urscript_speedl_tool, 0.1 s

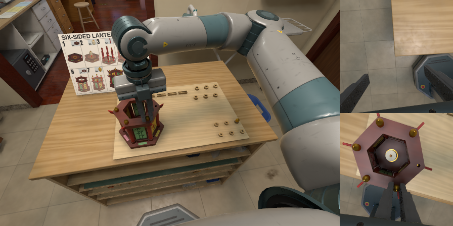R -77 399 313, 0 100 0, 95 0 31, 14. L -515 349 158, 0 100 0, 97 0 25, 128. Base. Head -14 50. Camera 578, 0 77 64, 100 0 0

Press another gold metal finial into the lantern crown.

speedl(in_tool([-0.006, -0.002, 0.025, 0.00, 0.00, 0.00]), a=5) # right
rq_move(255) # right
speedl(in_tool([0.000, 0.000, 0.000, 0.00, 0.00, 0.00]), a=5) # left
rq_move(0) # left
set_base([0.000, 0.000, 0.00])
set_head([0.00, 0.00])
